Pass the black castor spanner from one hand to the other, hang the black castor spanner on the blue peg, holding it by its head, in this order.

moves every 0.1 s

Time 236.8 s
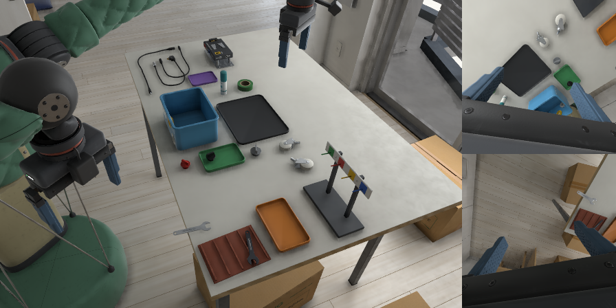C544 R441617341500600500556500583110e347581259 L543615465500600500444500417110e464583562

R498499500 L498498500500500500460
L496500491500502500460
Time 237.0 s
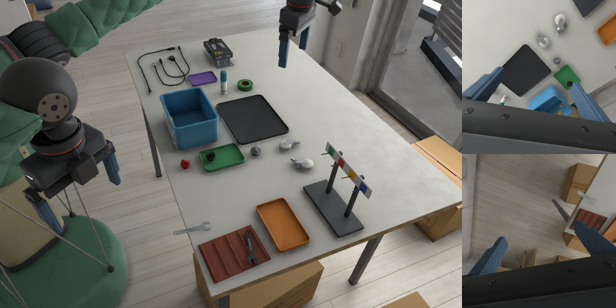C544 R441617341500600500556500583110e347581259 L543615464500600500444500417110e464583562

L492503477500505501460
L487507461499508502460
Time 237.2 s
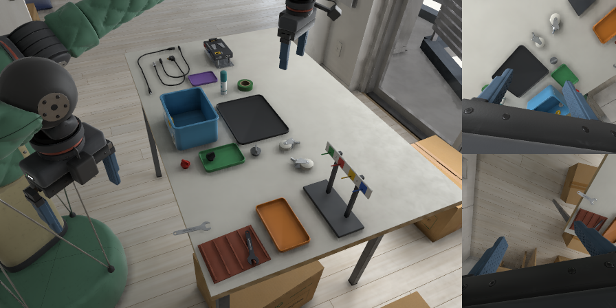C544 R441617341500600500556500583110e347581259 L541617459499600500440499420072e466583559

L484511449499510502461e518485468
R499499499 L482514442498512502500e520483462
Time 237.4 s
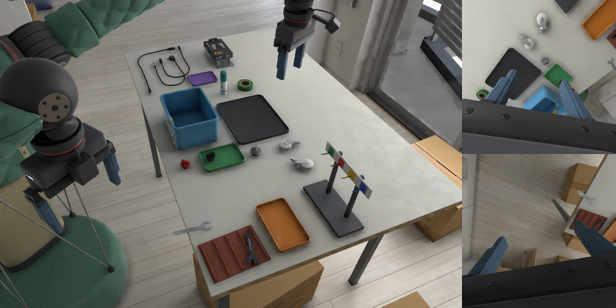C544 R441617341500600500556500583110e347581259 L538620447497600499435498424070e469580554

L482515440498512502500e521485459
L482515442498512503500e521490459
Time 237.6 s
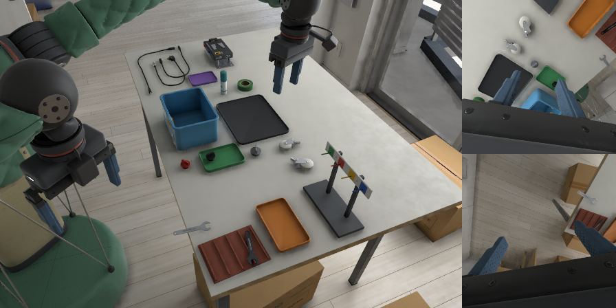C544 R441617340500600500556500583110e347581259 L535623435495600499428496430047e472577547

L482516443498512503500e521491457
L482519443497512503500e521493455
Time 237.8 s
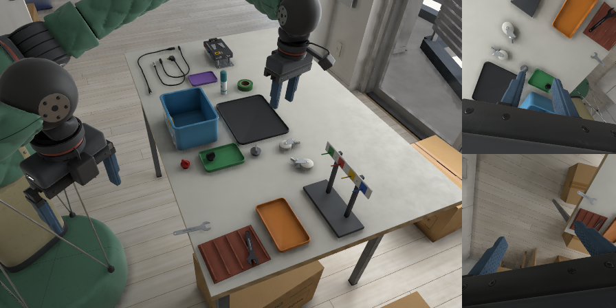C544 R441617340500600500556500583110e347581259 L532626426493600498424494435044e476574539

L482519444497512502500e520496454
L482521443497512502500e520499452
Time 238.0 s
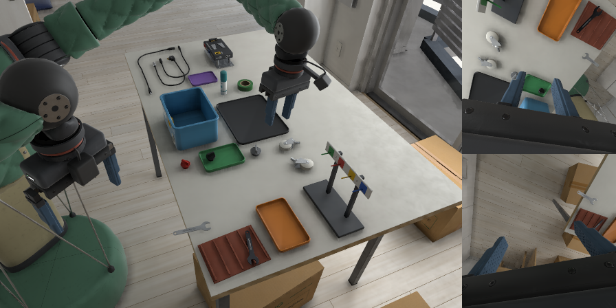C544 R441617340500600500556500583110e347581259 L529630415491600497419491442044e479573532

R498498500 L482523443497512502500e520502450
L483526445497512502500e519504450
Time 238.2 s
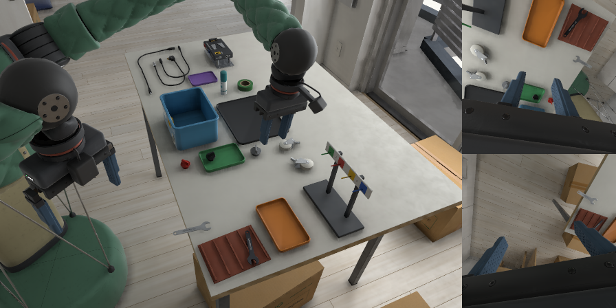C544 R441617340500600500556500583110e347581259 L526635403490599496414489449044e483573523

L483528447497512502500e518508450
L484531448497513502500e518512449
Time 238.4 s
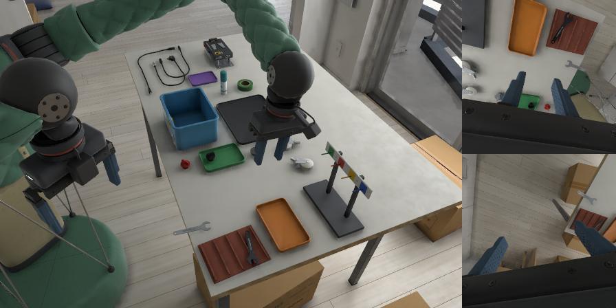C544 R441617340500600500556500583110e347581259 L522643390487599495410486459044e486574514

L485534451497512502500e517517451
L486539454496512502500e516520452
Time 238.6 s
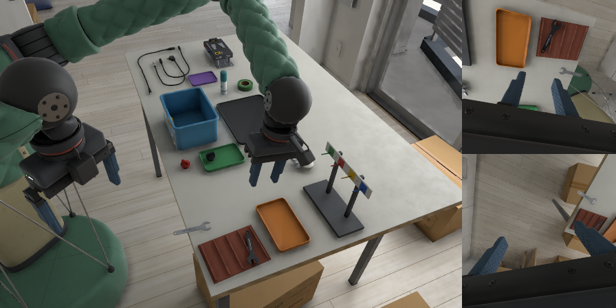C544 R441617340500600500556500583110e347581259 L520649382485599495407485466044e489576504

L487542459496512502500e514523456
L489547466496512502500e513528461
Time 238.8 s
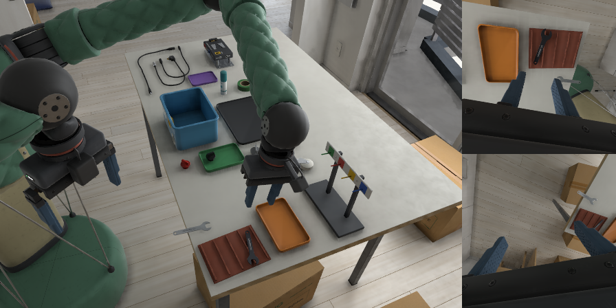C544 R441617340500600500556500583110e347581259 L517660371483598494405482477044e492580497

L490553472496512502500e512532465
L494548483497509501500
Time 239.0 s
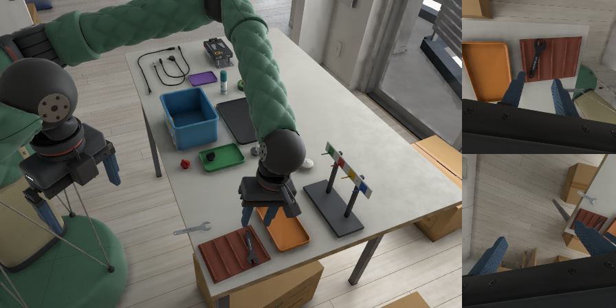C544 R441617340500600500556500583110e347581259 L516668367481598493403480483044e494585491

L496537491498505500500
L498522497
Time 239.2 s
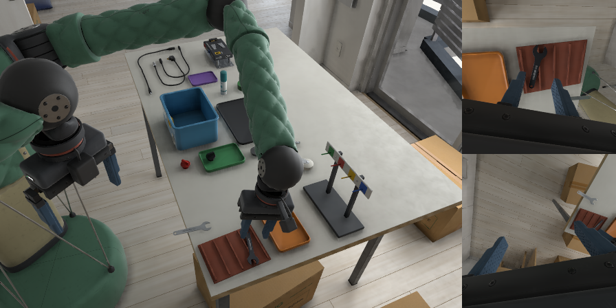C544 R441617340500600500556500583110e347581259 L515678365480598493403479488044e495590488

hold
hold
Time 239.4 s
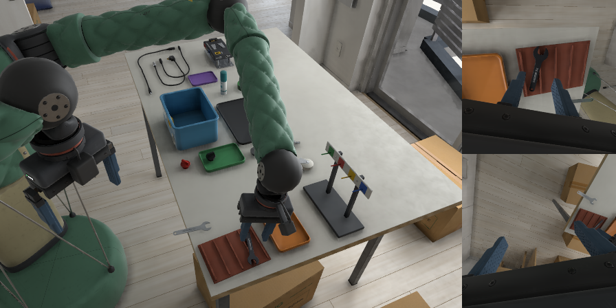C544 R441617340500600500556500583110e347580259 L515680365480598492403480488044e495591488

hold
hold
hold
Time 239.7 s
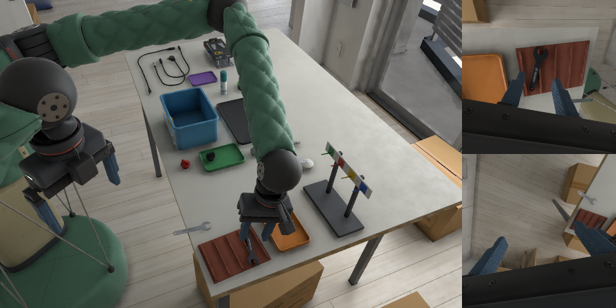C544 R441617340500600500556500583110e347581259 L515680365481598492403480488044e495591488

hold
L498497501
hold
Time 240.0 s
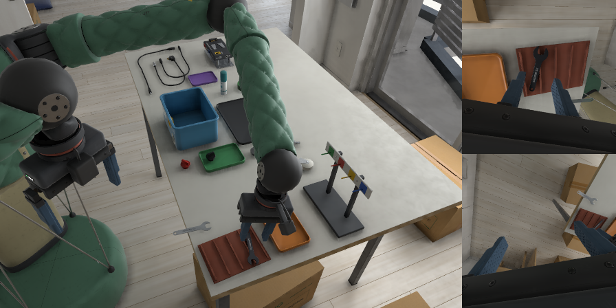C544 R441617340500600500556500583110e347581259 L515679365481598492403480488044e495591488

hold
hold
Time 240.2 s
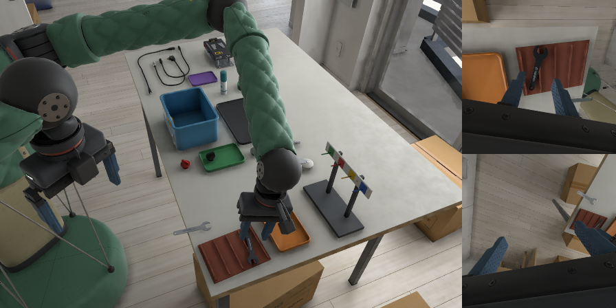C544 R441617340500600500556500583110e347581259 L515679365481598492403480488044e495591488

L498500500500500500474
L497508499
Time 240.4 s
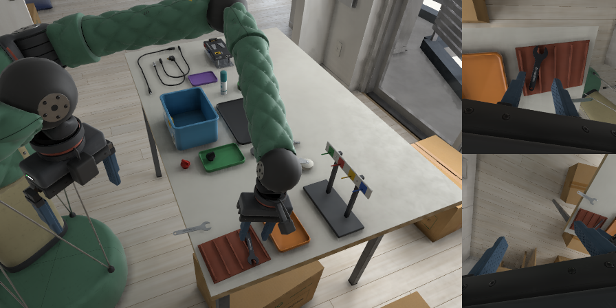C544 R441617340500600500556500583110e347581259 L515680365480598492403480488036e495591488

L496516498500501500500e503511486
L496520498e503512486
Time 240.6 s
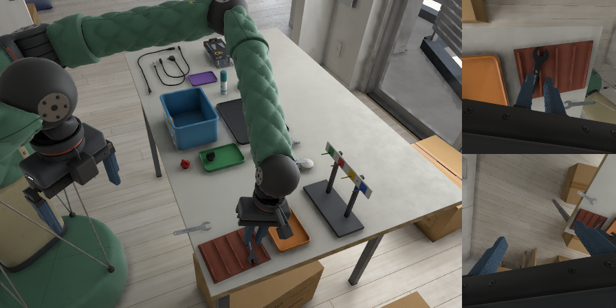C544 R441617340500600500556500583110e347581259 L514684364480598492403479488018e496593487

L497517498e503512487
L498513499e502510491
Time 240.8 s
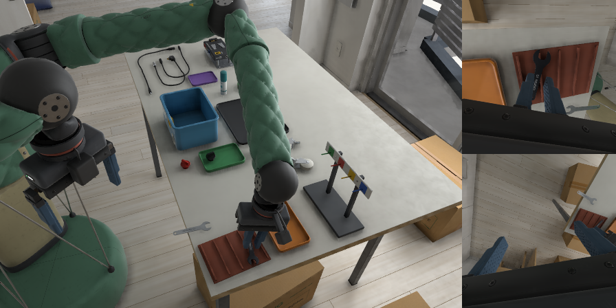C544 R441617340500600500556500583110e347581259 L514688364480598492403479488018e496594486

L498509500
L498506500
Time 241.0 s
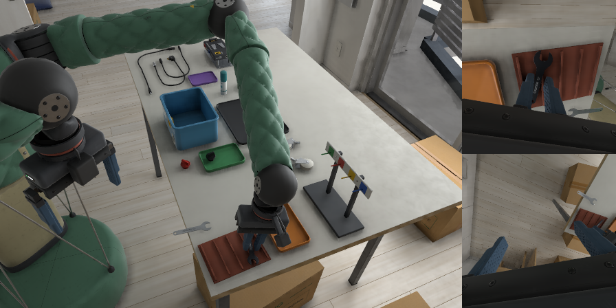C544 R441617340500600500556500583110e347581259 L514690364480598492403479488018e496595486

L498503500
hold
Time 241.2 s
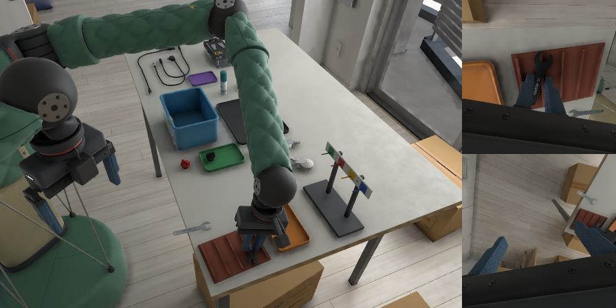C544 R441617340500600500556500583110e347581259 L514690364480598492403479488018e496595486

L499499500
L499499500500500499482
hold
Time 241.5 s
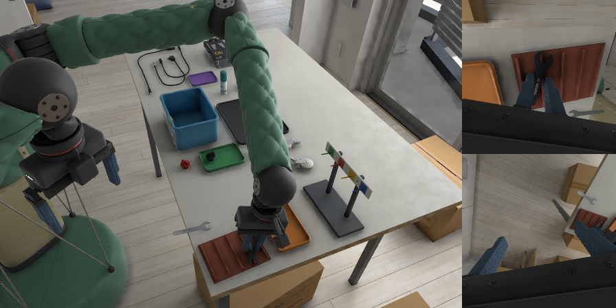C544 R441617340500600500556500583110e347581259 L514691364481598492403480488018e496595486

hold
hold
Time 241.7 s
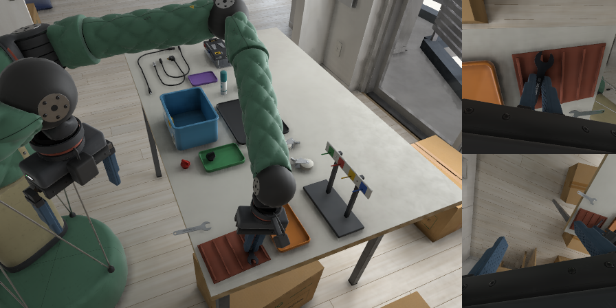C544 R441617340500600500556500583110e347581259 L514691364481598492403480488011e496595486

hold
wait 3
R508504500504505496460 L499486500499498501500
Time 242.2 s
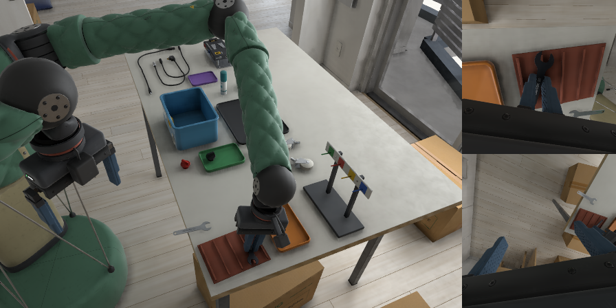C544 R441617340500600500556500583110e347581259 L514691364481598492403480488011e496595486

R520511500509511492460 L499473500499495502500
R531518499514517488460 L499466499497484504500e498492507
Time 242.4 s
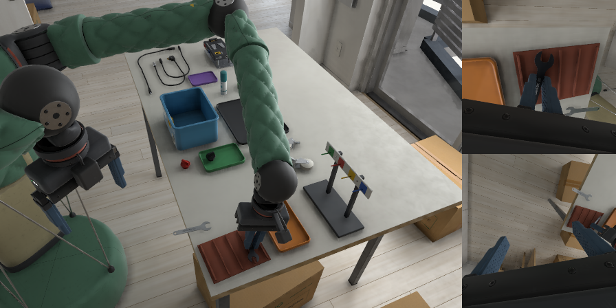C544 R445619341505600505561493579093e347584258 L514686364480598490403479486011e496594488

R537520500518520486460 L499469498496473507500
R541521502521522486478 L500471499495467510500
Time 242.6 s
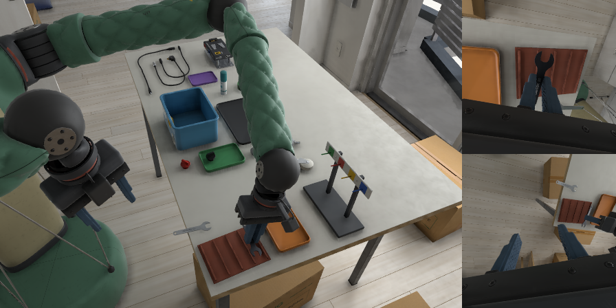C544 R453624340515598516571478567053e346590256 L514679364478596484409474469011e495591491

R541519504522521487500e501539493 L499473499496468512500e499502514
R543520506523521489500e502540495 L500472500496467513500e498498516
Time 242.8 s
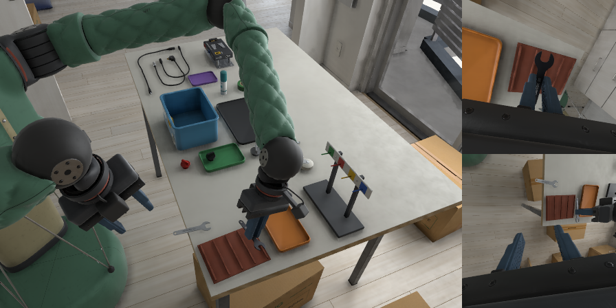C544 R462628341526593527577463552050e346598254 L514675364475594476420466450011e495591496

R543518507524521489500 L500470500496468514500e498499514
R542517509526519490500 L501472502496469515500e498502515
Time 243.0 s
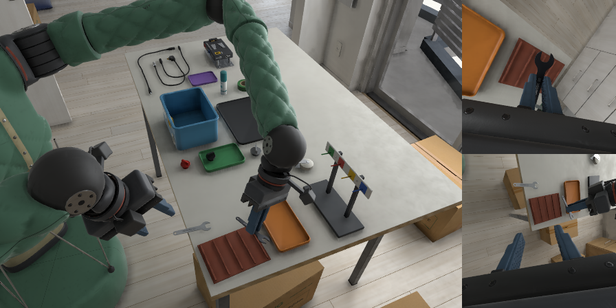C544 R471632343537585537580450533050e346605254 L514669364473591467437458435011e494590501

R543515510527518491500 L501471502497469517500e498503515
R542514512528517493500 L502472502497470518500e498503514
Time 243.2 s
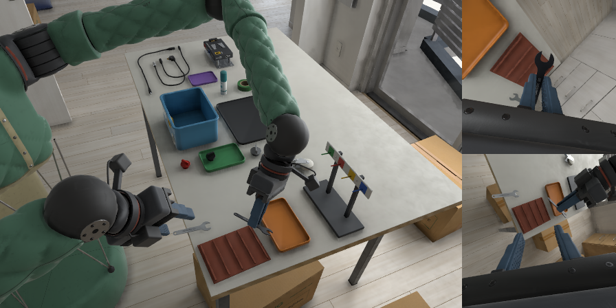C544 R480635345547575547580441513050e347613253 L514663364471586459459450424011e493589505

R542512515529516494500 L502472503497471520500e498503513
R541511516530514494500 L503473504498472521500e498504512
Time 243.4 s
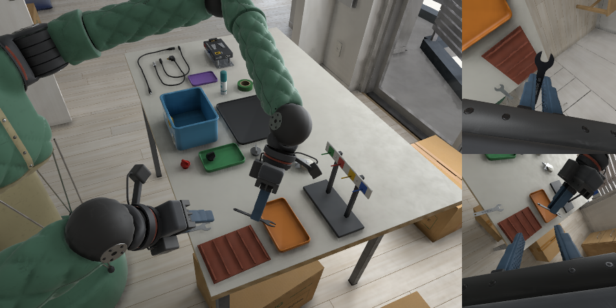C544 R488638347556563555578438491050e350622254 L515658365468581451483444419011e492589510

R540509519531512494500 L503472505499473522500e498504512
R540508521532511495500 L504472506499474523500
